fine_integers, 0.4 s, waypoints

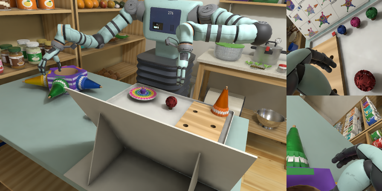R 594 -348 114, 0 0 -100, 98 -21 0, 65, tips 12 0 104, 18 78 106, 3 78 105. L 384 232 159, -15 -9 -99, -88 -45 17, 65, tips 13 -1 104, 18 -78 106, 3 -78 105. Base. Camera 1159 483 470, -78 -43 -45, -50 86 6
59386,-34838,11354,24480,19680,-27,6533,1238,29,10446,1812,7814,10558,300,7830,10539,38403,23215,15912,25493,-15557,-1191,6502,1272,-51,10439,1754,-7822,10561,332,-7803,10511,0,0,0

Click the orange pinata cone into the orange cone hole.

59576,-34237,11205,23618,20696,38,6512,1245,116,10427,1815,7808,10561,299,7852,10564,34343,38629,19108,28203,-16522,-6598,6525,1197,-96,10431,1751,-7790,10551,333,-7765,10509,0,1,1
